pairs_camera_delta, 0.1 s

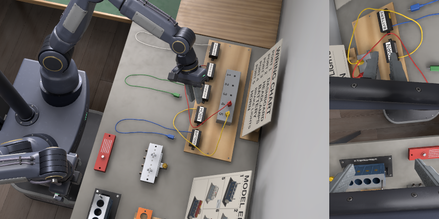R -284 221 1255, 0 37 93, 23 -90 36, 110. L 105 -37 1408, 22 79 58, -74 -25 62, 20. Base. Camera 1420, 0 -37 -93

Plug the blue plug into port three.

R: rotation rx=+0.0 ry=+0.1 rz=+0.0 | L: position x=-44 y=+23 z=-4 rotation rx=+11.6 ry=+15.3 rz=+9.6 | base forward=+0 left=+0 turn_left=+0.0
